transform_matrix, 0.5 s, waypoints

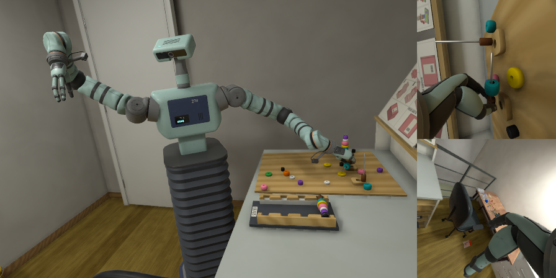R 339 -421 513, 0 0 -100, 100 0 0, 81, tips 13 -10 103, 18 89 104, 3 90 105. L 321 657 51, -35 60 -72, -81 -58 -8, 4, tips 13 -28 104, 13 -51 105, 6 -38 53. Base. Camera 1279 -111 565, -95 15 -29, 19 97 -13
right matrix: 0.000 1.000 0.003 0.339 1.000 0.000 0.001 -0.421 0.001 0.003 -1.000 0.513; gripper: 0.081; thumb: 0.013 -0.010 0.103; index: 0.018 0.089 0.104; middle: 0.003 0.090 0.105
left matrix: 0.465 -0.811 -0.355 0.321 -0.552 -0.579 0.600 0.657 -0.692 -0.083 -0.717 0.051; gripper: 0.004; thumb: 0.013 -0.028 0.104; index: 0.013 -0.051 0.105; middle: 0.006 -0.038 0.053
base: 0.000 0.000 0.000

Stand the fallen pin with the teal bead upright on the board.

right matrix: 0.001 1.000 0.003 0.339 1.000 -0.001 0.002 -0.421 0.002 0.003 -1.000 0.513
left matrix: 0.685 -0.699 -0.204 0.320 -0.585 -0.695 0.418 0.660 -0.434 -0.167 -0.885 0.060; gripper: 0.000; thumb: 0.017 -0.058 0.089; index: 0.019 -0.024 0.089
